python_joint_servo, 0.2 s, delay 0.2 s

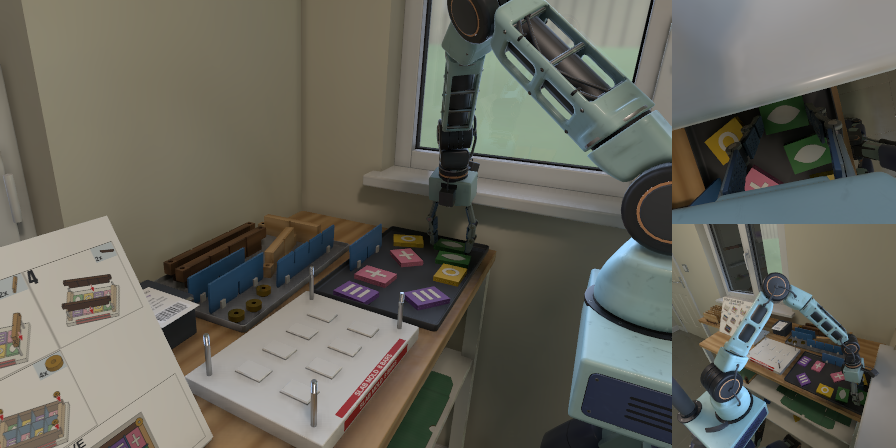R joints 10 46 -41 105 33 30 24, 395 -398 810, 0 -28 -96, -100 0 0, 73. Torso joints 301. Base. Camera 128 668 1237, 45 -82 -35, -87 -49 2
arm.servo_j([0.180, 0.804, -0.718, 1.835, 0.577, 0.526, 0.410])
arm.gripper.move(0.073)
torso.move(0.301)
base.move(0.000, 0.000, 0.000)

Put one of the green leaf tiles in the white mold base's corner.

arm.servo_j([0.006, 0.696, -0.817, 1.935, 0.513, 0.564, 0.507])
arm.gripper.move(0.067)
